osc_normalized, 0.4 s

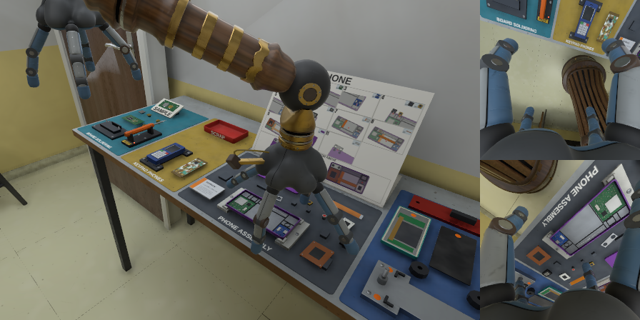R 438 -239 50, 0 0 -100, 92 -38 0, 168, tips 0 -93 185, 146 0 157, 0 95 184, -146 0 157. L 523 267 269, 0 0 -100, 61 -79 0, 195, tips 0 110 179, 110 0 179, 0 -110 179, -110 0 179. Camera -20 -267 469, 82 23 -53, 29 -96 3

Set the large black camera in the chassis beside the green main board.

[0.000, 0.000, 0.000, 0.000, 0.000, 0.000, -1.00, 0.000, -0.023, -0.010, 0.000, 0.000, 0.000, 0.000, 0.000, 0.000, 0.000, 0.000, 0.000, 0.000, 0.000, 0.000, 0.000, 0.000, 0.000, -1.00, 0.000, 0.000, 0.000, 0.000, 0.000, 0.000, 0.000, 0.000, 0.000, 0.000, 0.000, 0.000]
